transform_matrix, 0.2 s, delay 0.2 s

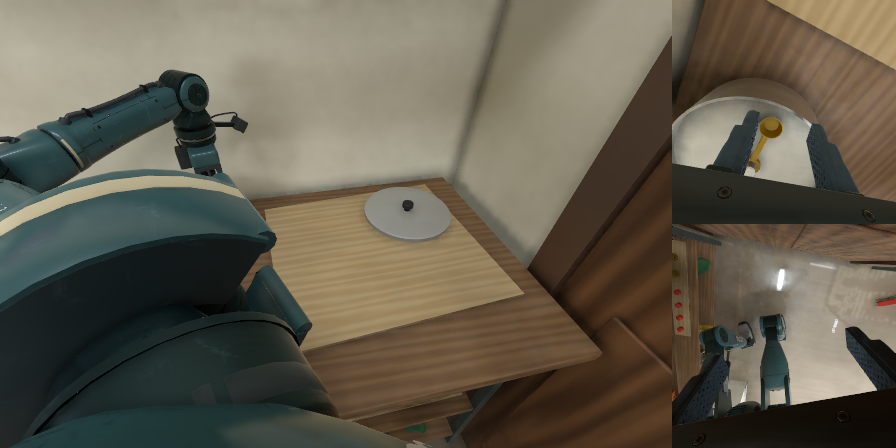R 338 -239 251, 0 0 -100, 1 -100 0, 110. L 165 651 118, -1 0 -100, -13 -99 0, 46. Base. Head 55 40. Camera 78 70 484, 43 63 -65, 82 -57 0
right matrix: 1.000 0.008 -0.001 0.338 0.008 -1.000 -0.004 -0.239 -0.001 0.004 -1.000 0.251; gripper: 0.110
left matrix: 0.991 -0.134 -0.013 0.165 -0.134 -0.991 -0.001 0.651 -0.012 0.002 -1.000 0.118; gripper: 0.046
base: 0.000 0.000 0.000
head: 0.967 0.704

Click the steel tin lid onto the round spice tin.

left matrix: 0.989 0.145 -0.009 0.243 0.145 -0.989 0.004 0.615 -0.008 -0.006 -1.000 0.114
